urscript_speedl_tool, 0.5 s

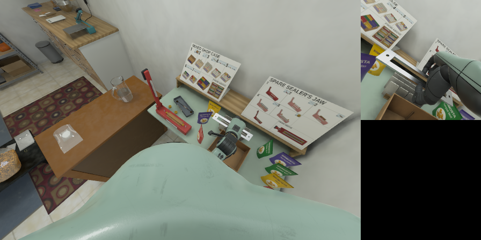R 336 694 365, 30 88 36, 56 -47 68, 24, tips 22 26 129, 23 84 130, 8 54 76, -13 51 67. Camera 1644, 0 86 51, 100 0 0

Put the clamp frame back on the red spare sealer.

speedl(in_tool([0.224, 0.053, 0.007, -0.50, 0.10, -0.14]), a=5)
rq_move(234)
set_thumb([0.000, 0.000, 0.000])
set_index([0.000, 0.000, 0.000])
set_middle([0.000, 0.000, 0.000])
set_ring([0.000, 0.000, 0.000])
